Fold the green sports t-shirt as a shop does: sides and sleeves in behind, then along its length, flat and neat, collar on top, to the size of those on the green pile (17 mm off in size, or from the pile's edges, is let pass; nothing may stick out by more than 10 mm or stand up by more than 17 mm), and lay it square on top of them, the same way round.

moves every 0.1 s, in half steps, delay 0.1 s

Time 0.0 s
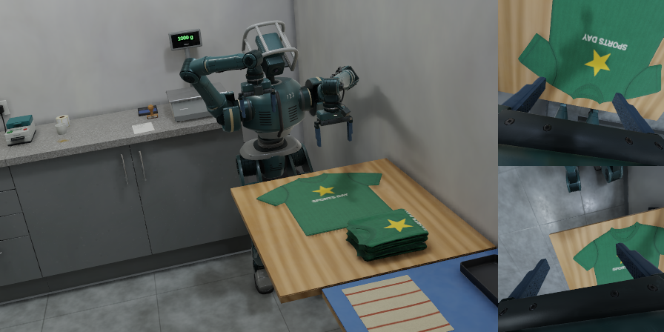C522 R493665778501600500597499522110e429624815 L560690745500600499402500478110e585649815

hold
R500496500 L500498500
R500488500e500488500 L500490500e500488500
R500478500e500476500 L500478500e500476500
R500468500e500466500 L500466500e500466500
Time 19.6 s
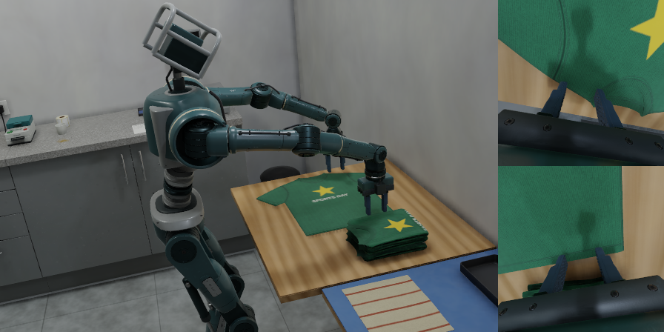C522 R586730676500600500597500523047e528644640 L565730770500600500403500477046e496647781

L500502500
hold
R502500498
hold
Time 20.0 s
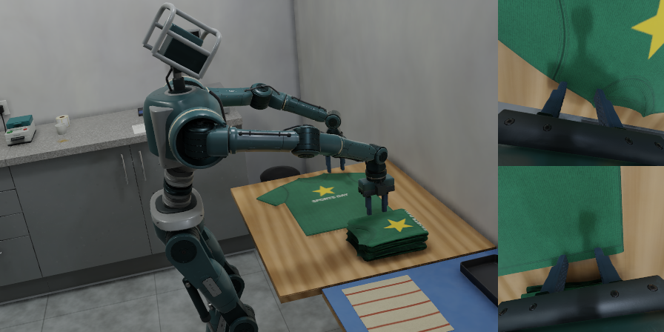C522 R587731676500600500597500522044e528645641 L565731771500600500403500478046e496648781

hold
hold
R500502500 L500502500
R500506500 L502504500
R500508500 L502508500
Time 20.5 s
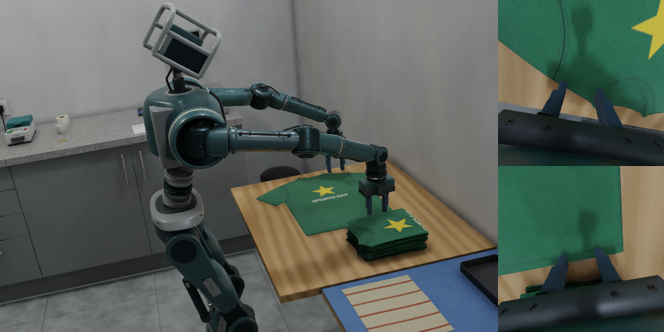C522 R587731676500600500597500522044e528646641 L565731771500600500403500477046e496648781

R500508500 L500510498
R500508500 L500508500
R500510500 L502508500
R500510502 L502508500
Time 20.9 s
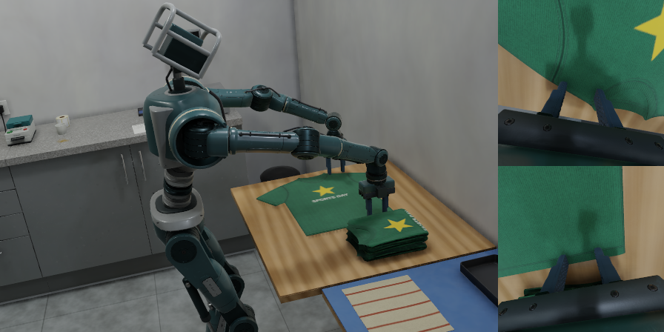C522 R587733676500600500597500522044e528647641 L566733770500600500403500477046e496649779

R500508502 L502510500
R500508500 L502510500
R500508500 L500508498
R500508500 L500508500
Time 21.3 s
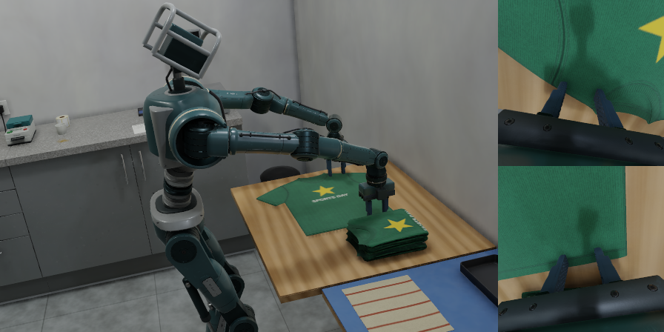C522 R587735676500600500597500523044e528649642 L566735770500600500403500477046e496651778

R498510500 L502508500502502500497
R500500500 L500500500500500500500
hold
hold
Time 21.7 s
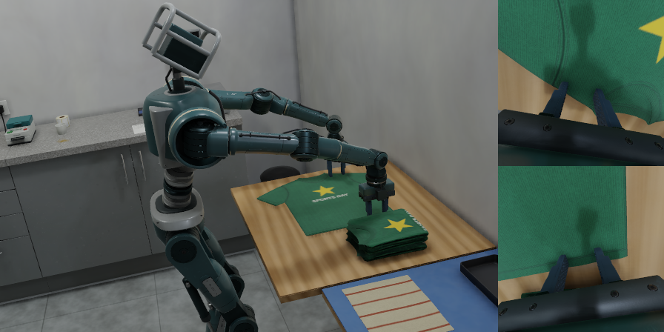C522 R587735676500600500597500523044e528649643 L566735770500600500403500477043e496652777

hold
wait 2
L500502500500500500503
R498502500
R498504500 L500504500502502500500
